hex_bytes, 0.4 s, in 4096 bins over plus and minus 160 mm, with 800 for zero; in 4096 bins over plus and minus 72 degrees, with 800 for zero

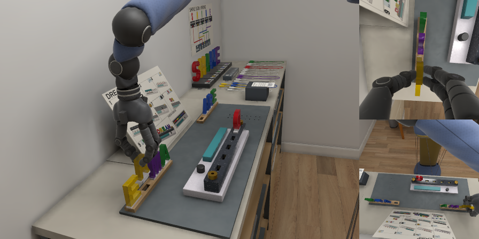R -150 398 699, 0 100 -1, 93 0 -37, 10, tips 0 -16 176, 15 17 178, -15 17 178. Base. Camera 1392, -3 39 92, 100 9 0

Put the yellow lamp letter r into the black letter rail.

98F91A4657FC8055DAFFF800800800800800800800800800800800800
